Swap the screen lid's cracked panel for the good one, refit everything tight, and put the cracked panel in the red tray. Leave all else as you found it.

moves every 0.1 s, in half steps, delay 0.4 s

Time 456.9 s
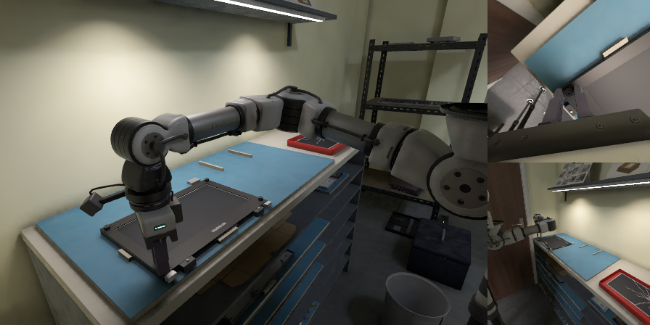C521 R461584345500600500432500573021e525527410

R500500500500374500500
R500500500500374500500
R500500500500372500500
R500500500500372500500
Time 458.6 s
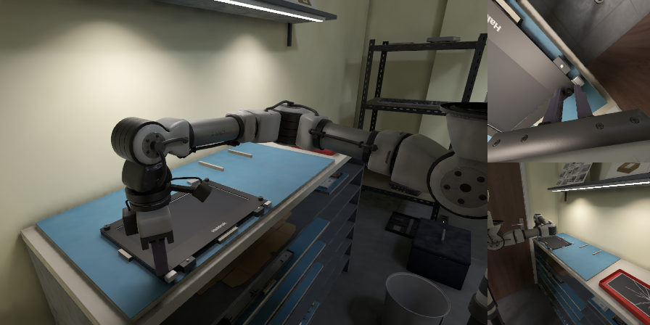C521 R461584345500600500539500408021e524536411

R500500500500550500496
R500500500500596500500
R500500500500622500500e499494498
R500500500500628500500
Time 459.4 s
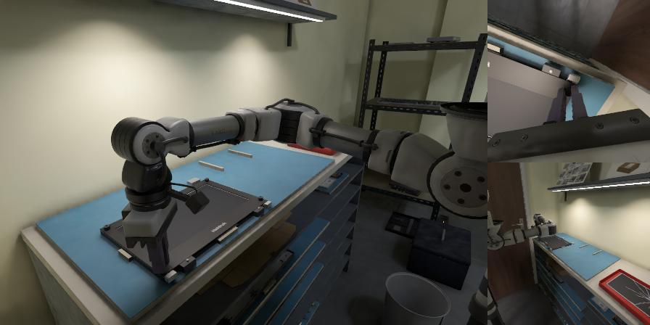C521 R461584345500600500475500403011e524534411

R500500500500630500500e503490501
R500500500500628500500
R500500500500628500500
R500500500500628500500
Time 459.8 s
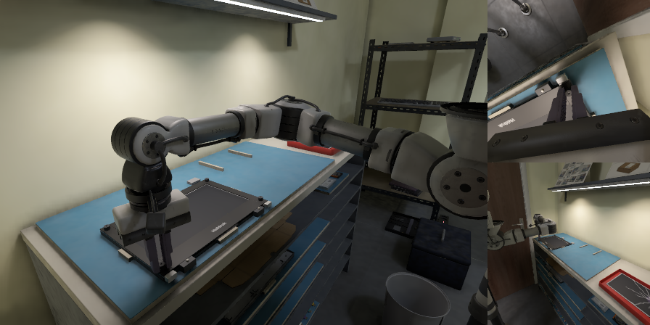C521 R461584345500600500405500470011e525531410

R500500500500628500500
R500500500500628500500
R500500500500630500500
R500500500500630500500e501486497
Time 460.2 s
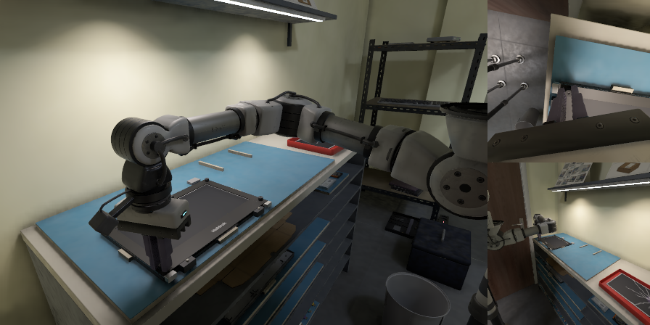C521 R461584345500600500417500555011e525528410

R500500500500628500500
R500500500500628500500
R500500500500628500500
R500500500500628500500
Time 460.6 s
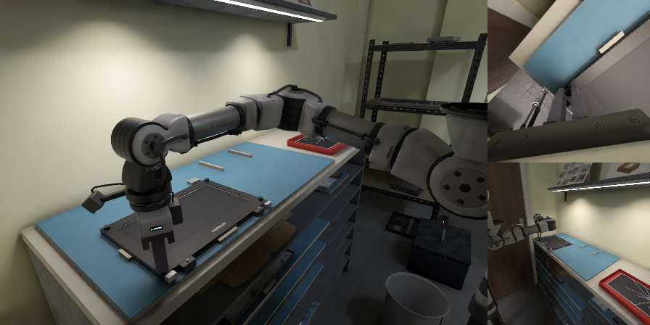C521 R461584345500600500481500598011e526525410

R500500500500628500500
R500500500500630500500
R500500500500630500500
R500500500500620500500e504478494
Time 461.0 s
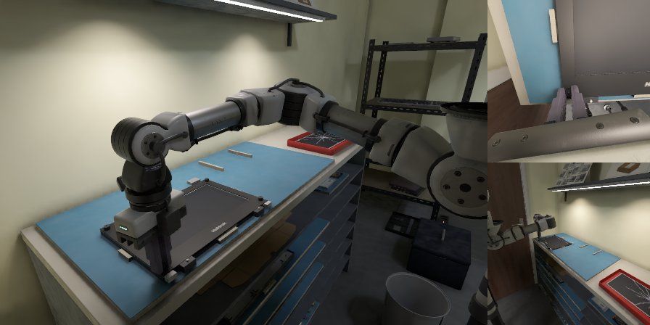C521 R461584345500600500572500569011e526520409

R500500500500578500500
R500500500500532500500
hold
hold
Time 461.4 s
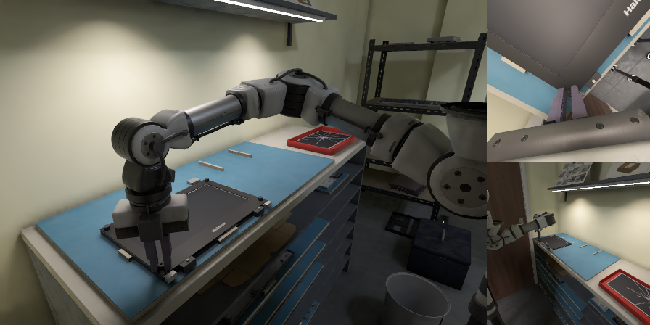C521 R461584345499600500600500497011e527515408

R500500500500498500510
R500500500500496500500
R500500500500494500500
R500500500500486500500
R500500500500446500500
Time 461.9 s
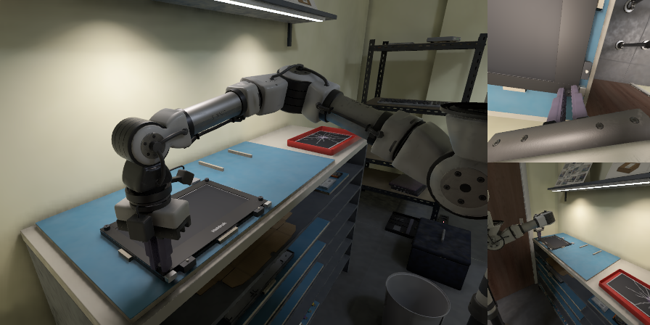C521 R461584345499600500597500474011e527514407

R500500500500404500500
R500500500500380500500
R500500500500374500500
R500500500500372500500
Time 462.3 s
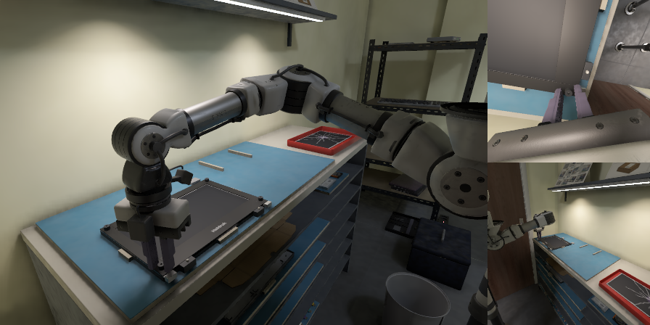C521 R461584345500600500598500482021e527515408

R500500500500372500500
R500500500500372500500
R500500500500372500500
R500500500500372500500
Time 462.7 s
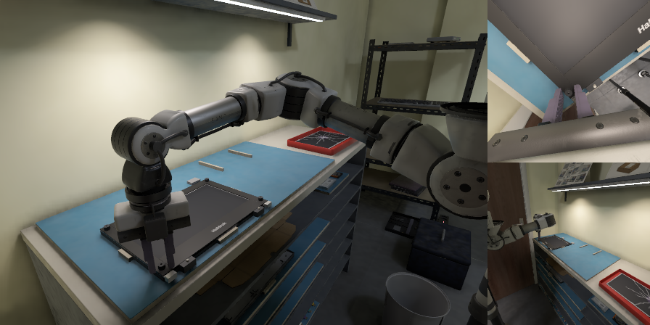C521 R461584345500600500572500569021e526520409

R500500500500372500500
R500500500500372500500e498526505
R500500500498374501500
R500502500500374500500
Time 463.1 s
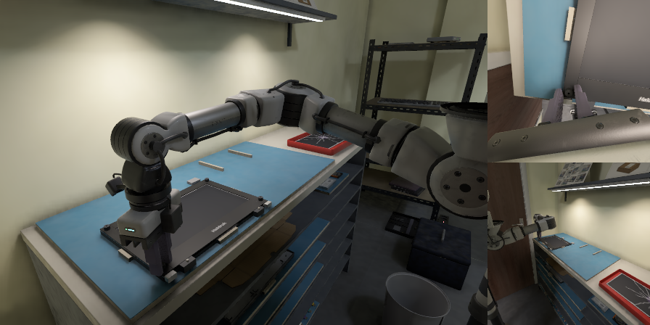C521 R461584345500600500492500600021e525525410

R500500500500372500500
R500500500500372500500
R498500501500372500500
R500500500500372500500
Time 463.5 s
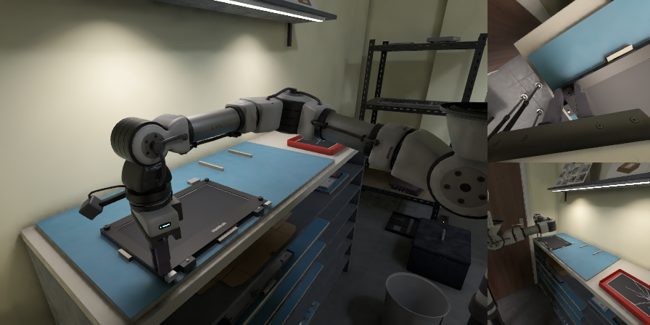C521 R461584345500600500418500557021e525529410

R500500500500372500500
R500500500500374500500
R500500500500374500500
R500500500500372500500
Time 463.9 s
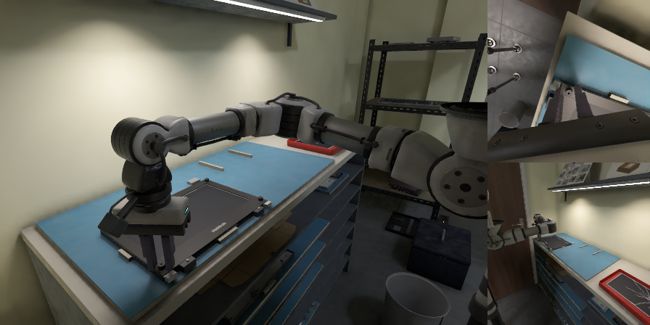C521 R461584345500600500404500471021e525532410

R500500500500372500500e497516499
R500500500500372500500
R500500500500380500500
R500500500500422500500
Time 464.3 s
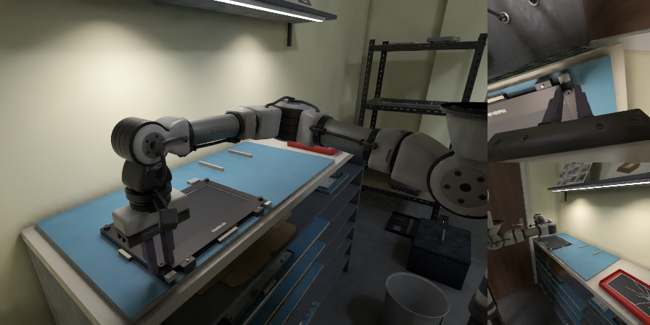C521 R461584345500600500462500408021e524534411

R500500500500468500500
hold
hold
R500500500500500500486
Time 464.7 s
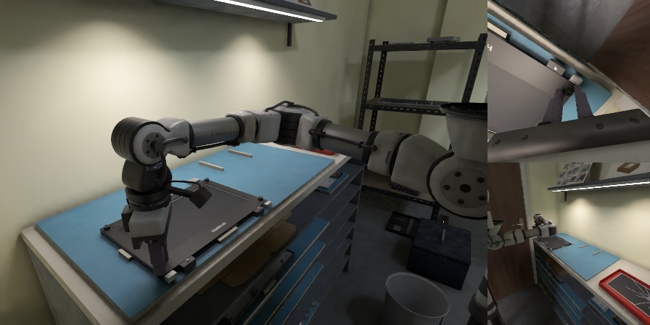C521 R461583345500600500534500406021e524536411

hold
hold
hold
hold
hold
